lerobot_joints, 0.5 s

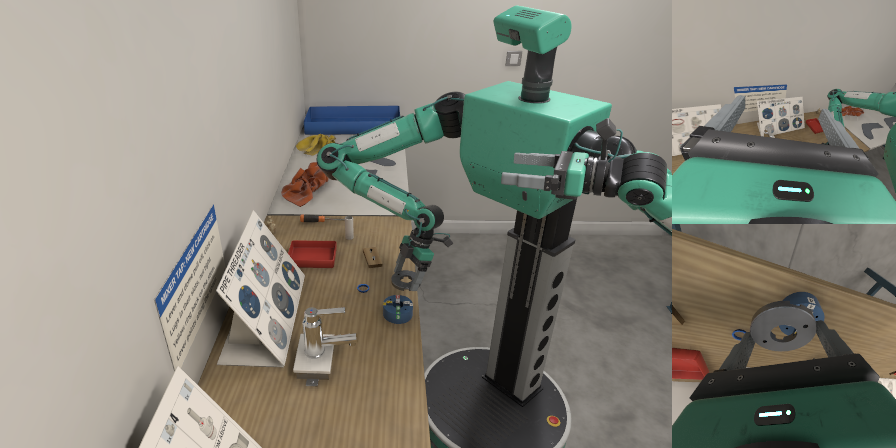R joints 65 38 -113 134 32 -88 -59, 362 -146 955, 32 -9 -94, 26 97 0, 92. L joints 37 71 -5 126 -54 44 -28, 482 242 1491, 42 -91 -7, -91 -41 -7, 110. Torso joints 822. Base. Camera 1274 736 1899, -51 -69 -51, -79 61 -4
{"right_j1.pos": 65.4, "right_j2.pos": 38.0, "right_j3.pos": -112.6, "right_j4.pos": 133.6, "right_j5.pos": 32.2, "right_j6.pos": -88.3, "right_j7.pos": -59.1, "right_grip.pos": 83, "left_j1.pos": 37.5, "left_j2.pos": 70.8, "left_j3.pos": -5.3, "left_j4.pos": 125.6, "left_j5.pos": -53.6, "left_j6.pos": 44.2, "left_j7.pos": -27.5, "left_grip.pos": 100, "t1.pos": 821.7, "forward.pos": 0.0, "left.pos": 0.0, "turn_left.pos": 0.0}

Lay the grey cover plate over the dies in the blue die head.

{"right_j1.pos": 63.6, "right_j2.pos": 37.6, "right_j3.pos": -113.7, "right_j4.pos": 131.1, "right_j5.pos": 29.8, "right_j6.pos": -86.5, "right_j7.pos": -59.1, "right_grip.pos": 74, "left_j1.pos": 37.3, "left_j2.pos": 70.8, "left_j3.pos": -5.2, "left_j4.pos": 125.7, "left_j5.pos": -53.6, "left_j6.pos": 44.2, "left_j7.pos": -27.6, "left_grip.pos": 100, "t1.pos": 821.9, "forward.pos": 0.0, "left.pos": 0.0, "turn_left.pos": 0.0}
